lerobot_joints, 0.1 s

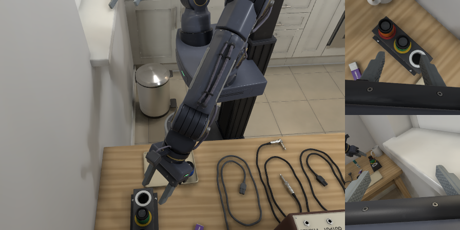R joints -9 -4 -18 137 84 50 61, 382 -93 1112, 53 82 -21, 77 -57 -29, 110. L joints 48 16 -4 96 7 23 147, 403 609 955, 46 26 -85, 48 -88 -1, 58. Torso joints 502. Camera 424 906 1612, -15 -63 -77, -97 23 0
{"right_j1.pos": -9.0, "right_j2.pos": -4.1, "right_j3.pos": -18.0, "right_j4.pos": 136.9, "right_j5.pos": 84.2, "right_j6.pos": 50.3, "right_j7.pos": 60.8, "right_grip.pos": 100, "left_j1.pos": 47.6, "left_j2.pos": 16.1, "left_j3.pos": -4.4, "left_j4.pos": 96.3, "left_j5.pos": 6.8, "left_j6.pos": 23.1, "left_j7.pos": 147.0, "left_grip.pos": 53, "t1.pos": 502.5}

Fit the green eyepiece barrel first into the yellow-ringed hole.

{"right_j1.pos": -9.0, "right_j2.pos": -4.1, "right_j3.pos": -18.0, "right_j4.pos": 136.9, "right_j5.pos": 84.2, "right_j6.pos": 50.2, "right_j7.pos": 60.8, "right_grip.pos": 100, "left_j1.pos": 46.9, "left_j2.pos": 13.0, "left_j3.pos": -5.1, "left_j4.pos": 97.3, "left_j5.pos": 6.2, "left_j6.pos": 25.4, "left_j7.pos": 147.6, "left_grip.pos": 53, "t1.pos": 502.4}
